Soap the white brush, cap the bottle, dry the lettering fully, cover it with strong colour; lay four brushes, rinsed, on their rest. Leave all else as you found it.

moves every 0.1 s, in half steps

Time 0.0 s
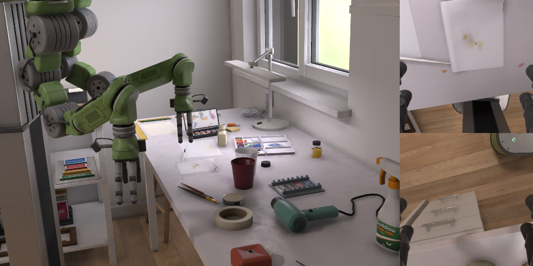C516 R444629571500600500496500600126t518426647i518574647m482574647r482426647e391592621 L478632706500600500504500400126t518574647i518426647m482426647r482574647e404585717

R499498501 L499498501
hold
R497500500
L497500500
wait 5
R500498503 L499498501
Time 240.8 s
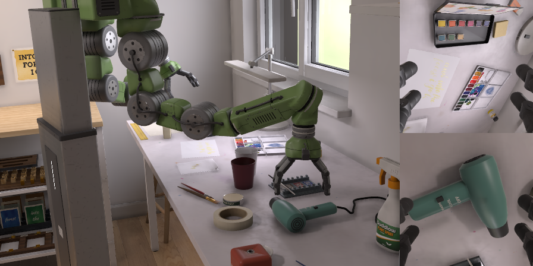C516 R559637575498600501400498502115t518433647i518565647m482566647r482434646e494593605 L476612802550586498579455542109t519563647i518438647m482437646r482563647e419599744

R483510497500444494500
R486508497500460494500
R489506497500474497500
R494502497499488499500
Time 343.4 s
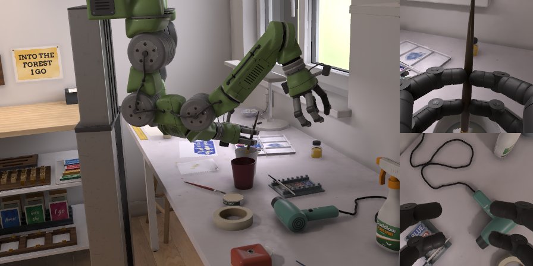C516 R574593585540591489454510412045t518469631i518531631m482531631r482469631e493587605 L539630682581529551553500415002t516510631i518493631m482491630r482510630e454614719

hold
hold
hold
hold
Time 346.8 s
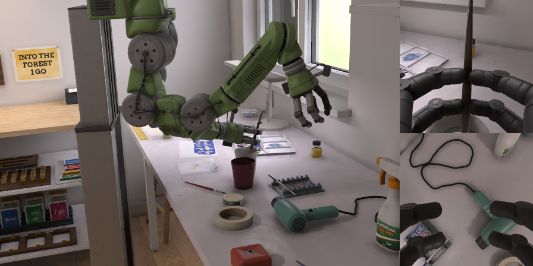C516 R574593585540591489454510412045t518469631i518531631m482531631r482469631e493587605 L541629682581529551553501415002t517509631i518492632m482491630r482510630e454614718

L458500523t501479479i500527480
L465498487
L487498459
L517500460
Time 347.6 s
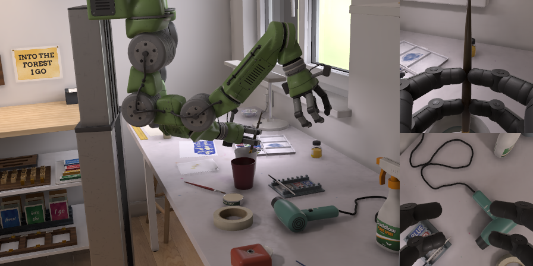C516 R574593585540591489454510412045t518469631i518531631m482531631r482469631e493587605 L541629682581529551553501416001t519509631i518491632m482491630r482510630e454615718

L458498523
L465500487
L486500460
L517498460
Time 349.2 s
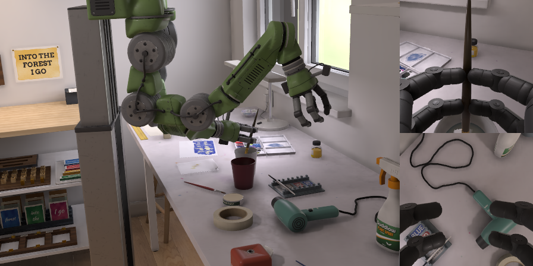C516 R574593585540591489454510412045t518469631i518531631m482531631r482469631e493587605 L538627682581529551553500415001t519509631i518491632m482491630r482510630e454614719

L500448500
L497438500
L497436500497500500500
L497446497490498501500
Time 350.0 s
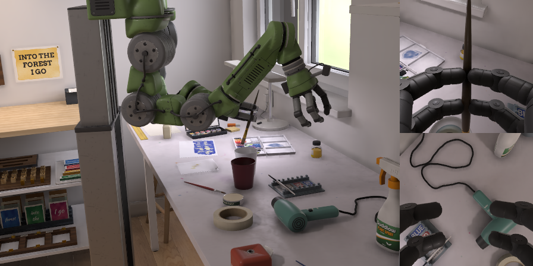C516 R574593585540591489454510412045t518469631i518531631m482531631r482469631e493587605 L538610678578544544555485418001t519509631i518491632m482491630r482510630e456610715

L501530470441490517500
L504540467436486521500
L509544466436482524500
L516546462439476527500
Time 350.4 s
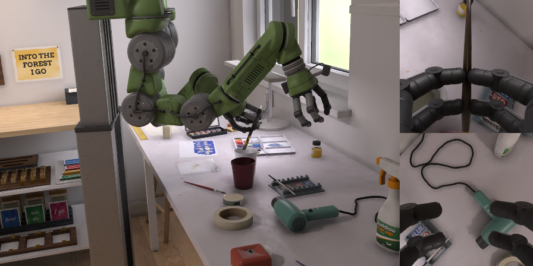C516 R574593585540591489454510412045t518469631i518531631m482531631r482469631e493587605 L540620671565571525568460438001t519509631i518491632m482491630r482510630e459612710

L524544459445470530500
L533538459456468532500
L538530459469468531500t500480481i500528479
L544520462482468527500
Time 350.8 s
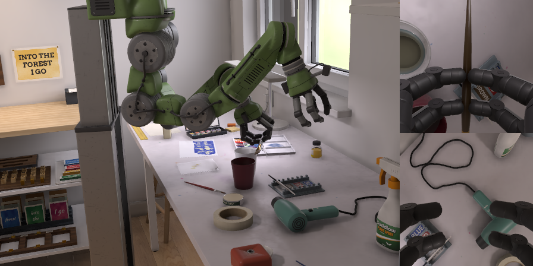C516 R574593585540591489454510412045t518469631i518531631m482531631r482469631e493587605 L546629661542590511588463471001t518509631i518492632m482491630r482510630e471611699

L544512468491470525500
L541508470499474521500
L538508473501478518500
L534510475501480518500
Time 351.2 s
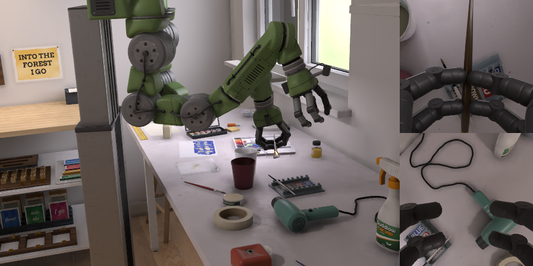C516 R574593585540591489454510412045t518469631i518531631m482531631r482469631e493587605 L555632654523596516597479491001t517508631i518492632m482491630r482510630e486603688

L533512473500480517500
L528518472497478520500
L524522473493478521500
L521528470489478523500
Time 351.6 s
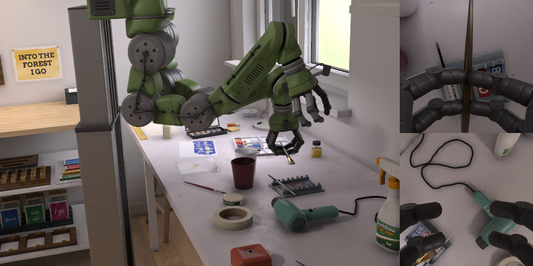C516 R574593585540591489454510412045t518469631i518531631m482531631r482469631e493587605 L561636648504598517600494508001t517508631i518492632m482491630r482510630e499596681

L516536468486478525500
L510542467482478527500
L506544469480480525500t502481479i499528478m499530475r499471476
L503536475483484520500
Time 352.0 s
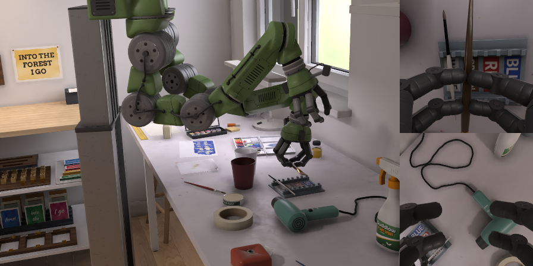C516 R574593585540591489454510412045t518469631i518531631m482531631r482469631e493587605 L564645640482598505596517524001t517509631i518492632m482491630r482510630e511595678

L500524483487488513500
L496512493492494506500t501480480i499527479m499529475r499471476
hold
hold
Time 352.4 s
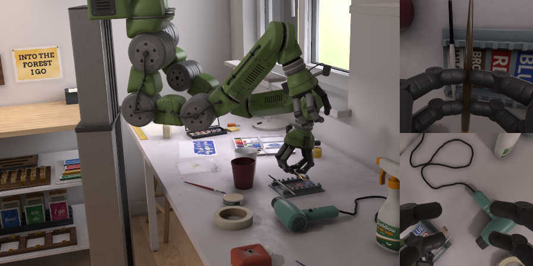C516 R574593585540591489454510412045t518469631i518531631m482531631r482469631e492587605 L564649637475597498593524528001t518509630i518492631m482491630r482510630e513595678

L499498501499500499500
hold
hold
L499506504t500480482i499527480m499529475r499471476
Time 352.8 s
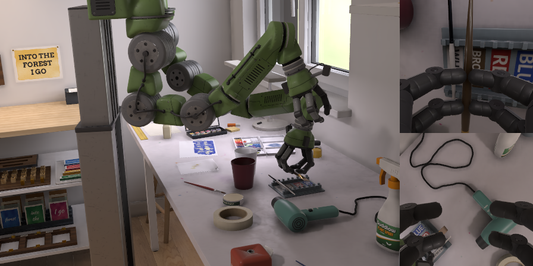C516 R574593585540591489454510412045t518469631i518531631m482531631r482469631e492587605 L564649637476597498593524528001t518509630i518492631m482491630r482510630e513595678

L499512504
L497522503499498501500
L499528504497498500500
L497530506499498499500
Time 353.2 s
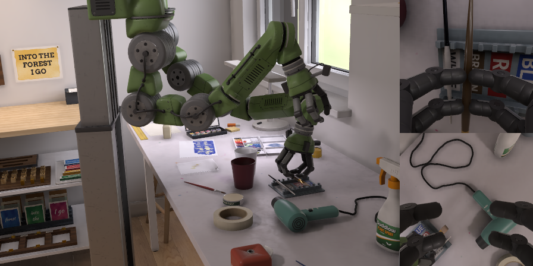C516 R574593585540591489454510412045t518469631i518531631m482531631r482469631e492587605 L564654637475597497593525528001t518509630i518492631m482491630r482510630e513597679

L497528506499498499500
L497524503
L499516501
L497510500
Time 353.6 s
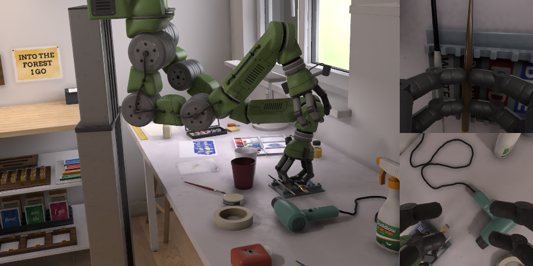C516 R574593585540591489454510412045t518469631i518531631m482531631r482469631e492587605 L564659638476597496593525529002t518509630i518492631m482491630r482510630e513598679

L497506503
L497502503
hold
hold
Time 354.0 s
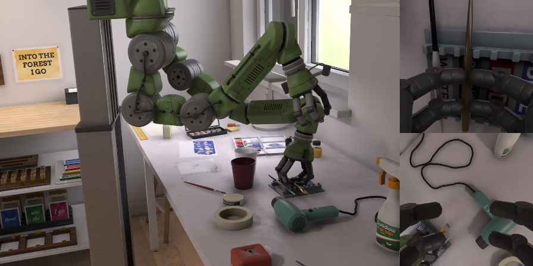C516 R574593585540591489454510412045t518469631i518531631m482531631r482469631e492587605 L564660637476597496593524529001t518509630i518492631m482491630r482510630e513598679

Lt500489492i499515492m499517489r499483490
Lt500500501i500501500m500501500r500499500
Lt500501500i500499500m500499500r500500501
Lt500502500m500499500r500501500
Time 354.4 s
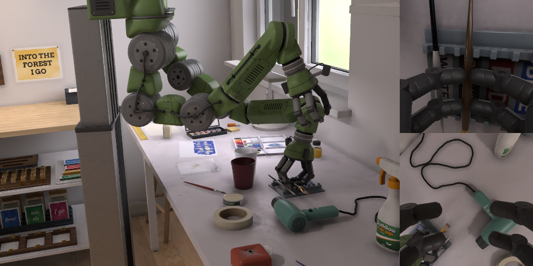C516 R574593585540591489454510412045t518469631i518531631m482531631r482469631e493587605 L564660637476597496593524529003t518510631i518491632m482489631r482511631e513598679

Lt500502499i500498499m500499499r500501499
Lt500503499i500498500m500498499r500502499
Lt500508500i500490500m500492500r500508500
Lt500506501i500489500m500491500r500509500
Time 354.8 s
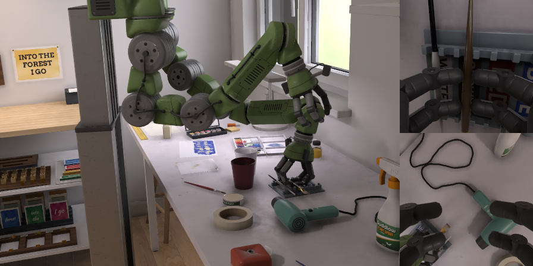C516 R574593585540591489454510412045t518469631i518531631m482531631r482469631e493587605 L564660638476597496593524529010t518514630i518488631m482487630r482514631e512598679

Li500493500m500494501r500506500
Lt500501500i500498500m500499500r500501500
hold
Lr500498500
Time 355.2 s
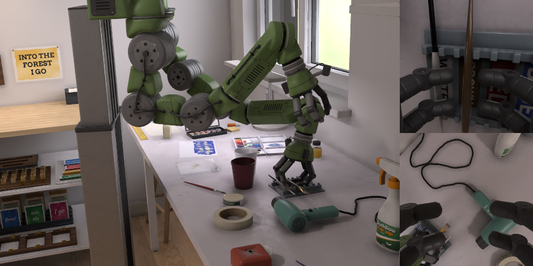C516 R574593585540591489454510412045t518469631i518531631m482531631r482469631e492587605 L564660638476597496593524529021t518518630i518481631m482481631r482519631e512598679

hold
hold
Rt500504500i500494500m500494500r500506500 L499490501
Rt500510500i500489500m500489500r500511500 L499478501
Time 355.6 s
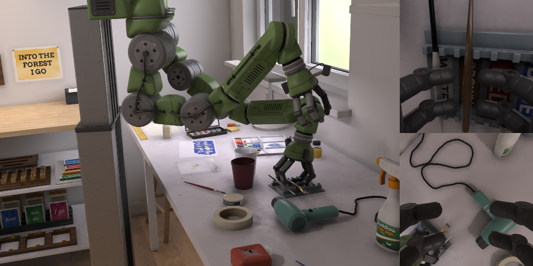C516 R574593585540591489454510412044t518470631i518530631m482531631r482470631e492587605 L564660638476597496593524529021t518518630i518481631m482482631r482518631e512598679

Rt500506500i500493500r500507500 L497464503
Rt500504500i500495500m500495500r500506500 L497452503
Rt500501500i500497500m500497500r500503500 L499448507504500499500
L500452514508500497500
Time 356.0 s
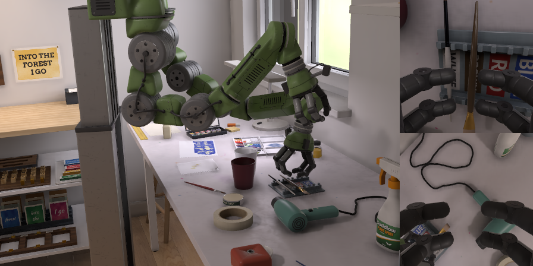C516 R574593585540591489454510412029t518477631i518522631m482522631r482478631e492587605 L564650638477597497593523529021t518518630i518482631m482482631r482518631e512597679

Rt500503500 L504460530516498493500
Rt500501499i500497499m500497499r500504499 L507466550525498486500
Rt500505497i500491496m500491496r500509496 L508476571538500479500
R496500504500502500500t500501499i500498499m500498499r500502499 L513482589547498473500
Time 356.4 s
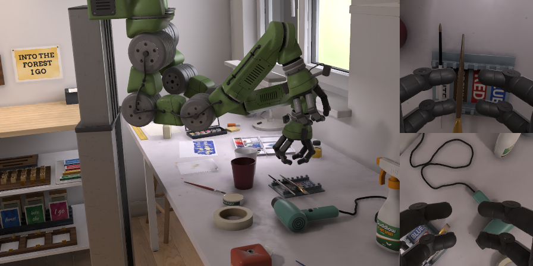C516 R574593585540591489454510412022t518479630i518518630m482518630r482482630e492587605 L566643649487598515594508533021t518518630i518482631m482482631r482518631e509595679

R490504510501510499500t500501501i500502501m500502501r500497501 L513490603554498472500
R482512521504520496500r500495502 L511496613555498473500
R469522537507534493500 L505498616554496477500
R457532548510548493500 L500500619551494480500
